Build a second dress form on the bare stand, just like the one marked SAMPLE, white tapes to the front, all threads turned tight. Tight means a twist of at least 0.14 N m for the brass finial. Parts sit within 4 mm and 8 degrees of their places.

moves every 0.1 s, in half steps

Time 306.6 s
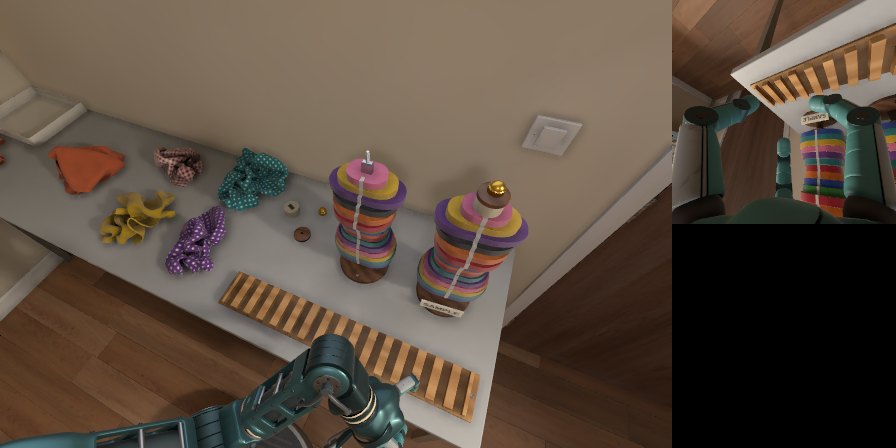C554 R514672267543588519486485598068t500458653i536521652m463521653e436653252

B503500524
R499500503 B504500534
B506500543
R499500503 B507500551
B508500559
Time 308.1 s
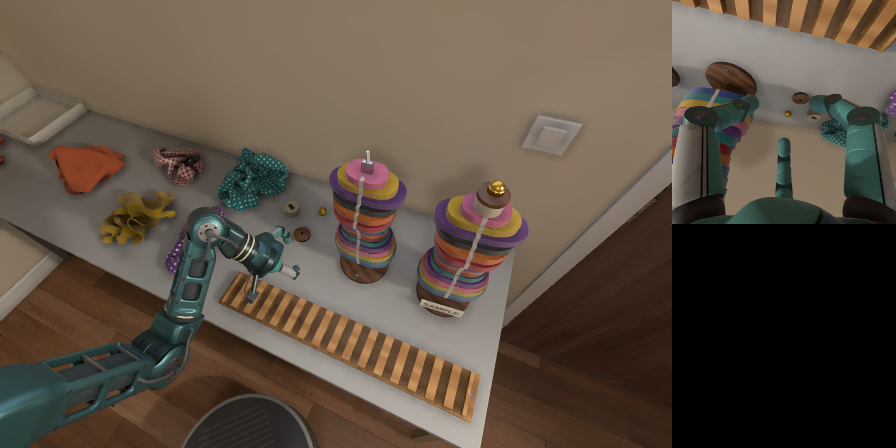C554 R451672349520588542425486565068t500458653i536521652m463521653e403653285

B510501577
B510501572
B509501566
B507501558
B506501550
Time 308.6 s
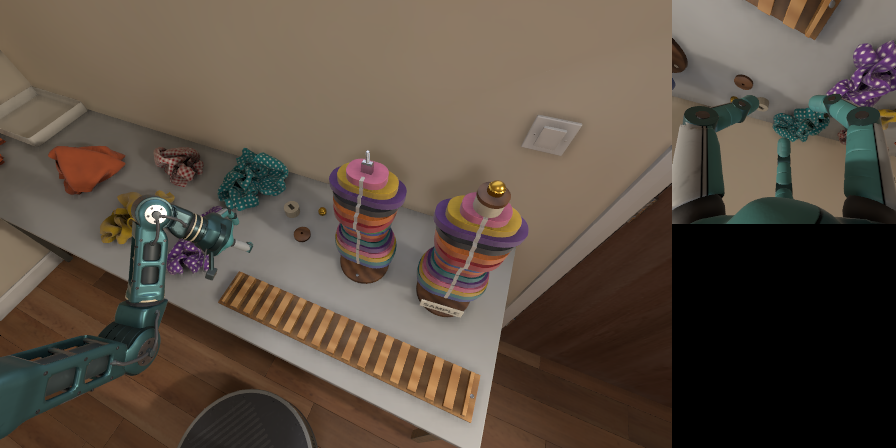C554 R419672364509588546412486545068t500458653i536521652m463521653e387653290

R503498496 B506501542
B505500533
R502500499 B503500522
B501500513
R504500500 B502500503
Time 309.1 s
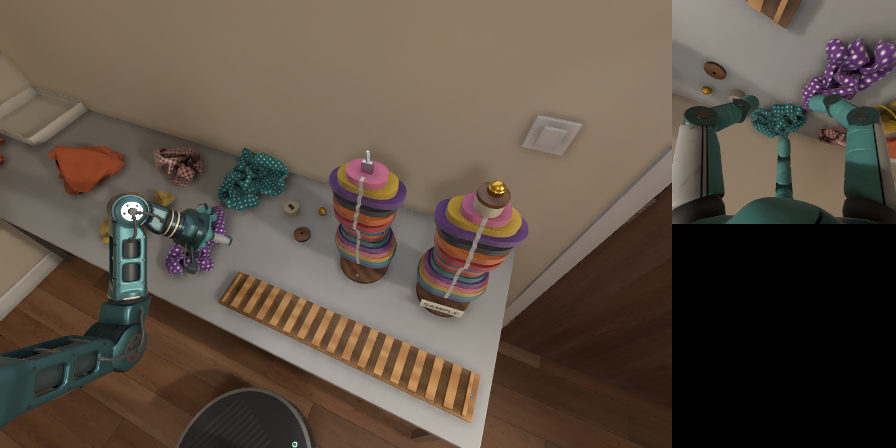C554 R406672367505588547408486537068t500458653i536521652m463521653e380653291

B508500491
B517500478
B527499465
B536499452
R498504505 B544498442
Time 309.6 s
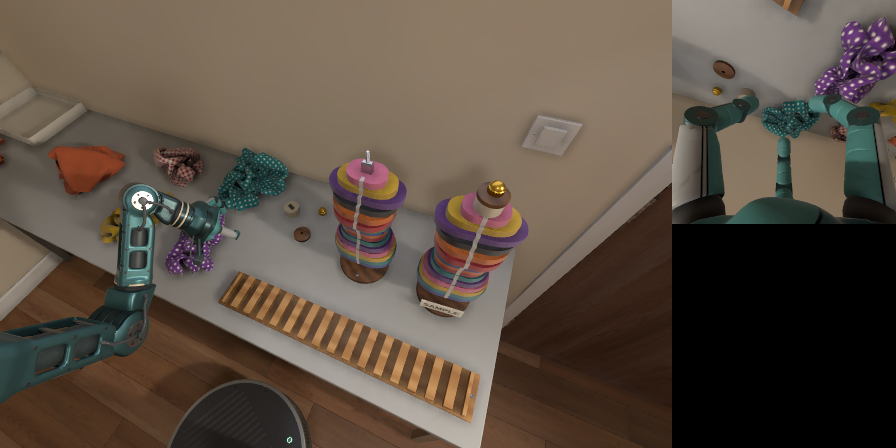C554 R412671374510588546413485546068t500458653i536521652m463521653e378653300

B552497434
B558496427
B562496421
R501500502 B565495418
B567495416
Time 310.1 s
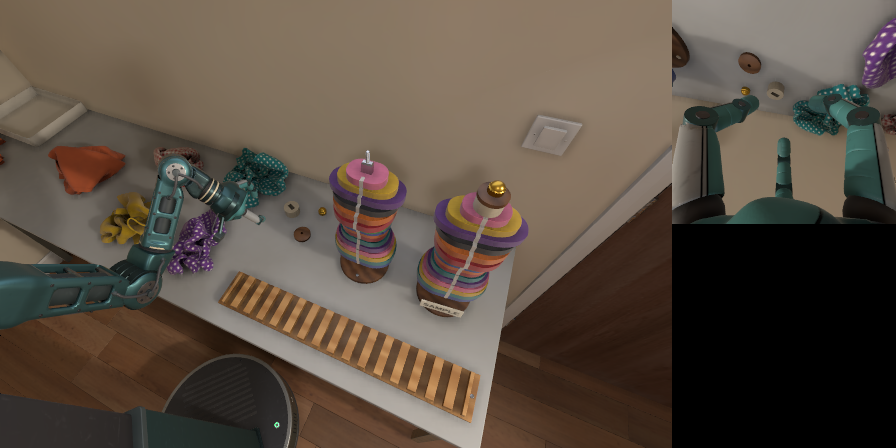C554 R431671388522588542428485568068t500458653i536521652m463521653e378653324

B567494416
B565495419
B561495424
B557496431
B551496437
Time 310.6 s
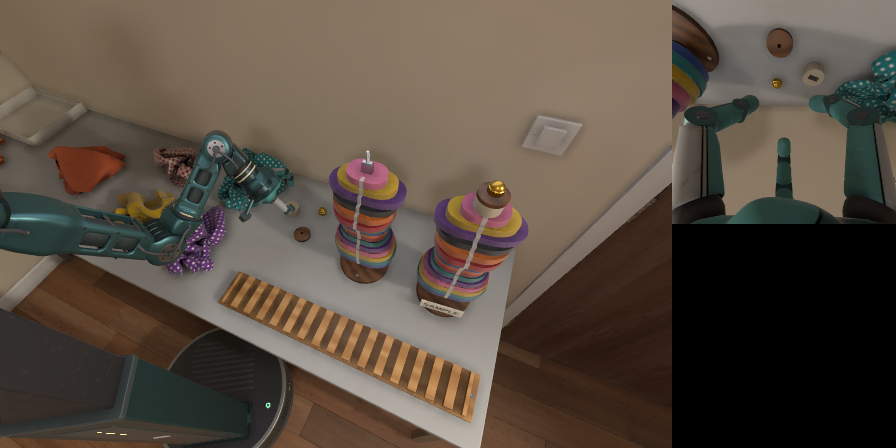C554 R451672396531588535448486584068t500458653i536521652m463521653e385653350

B543497448
R499500498 B535498458
B526498470
B516499481
R499498498
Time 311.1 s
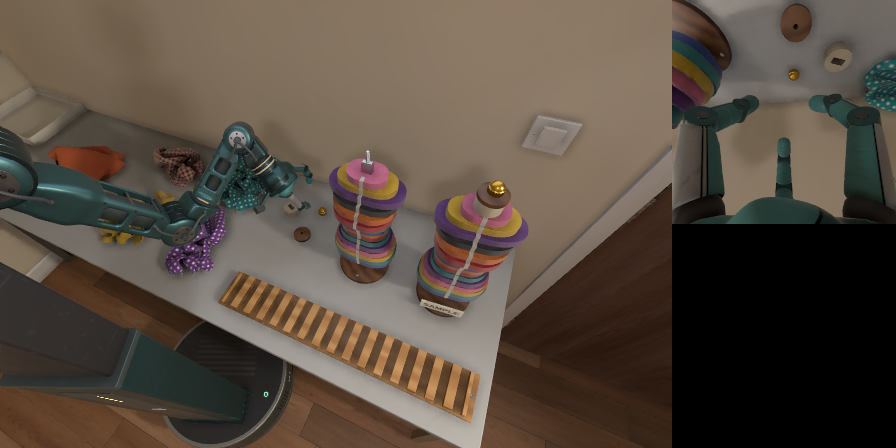C554 R463672399536588530460486591068t500458653i536521652m463521653e391653362

R497498499
hold
hold
hold
hold
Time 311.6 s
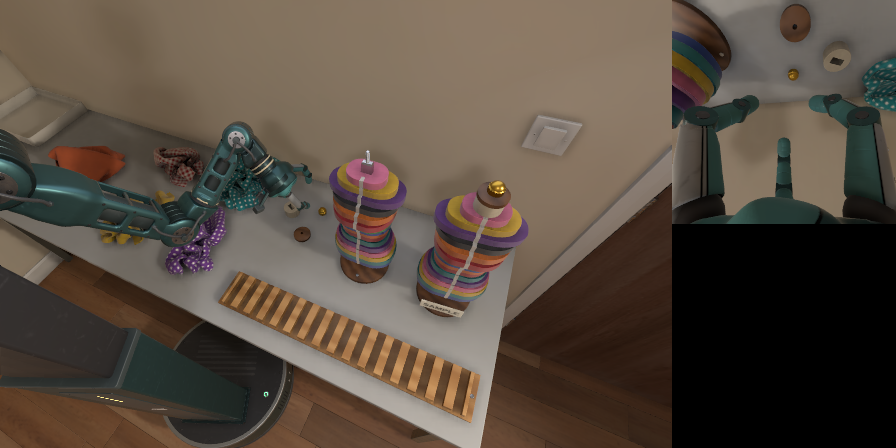C554 R462672399536588530460485590068t500458653i536521652m463521653e391653363

R500500500
hold
hold
hold
R499502503
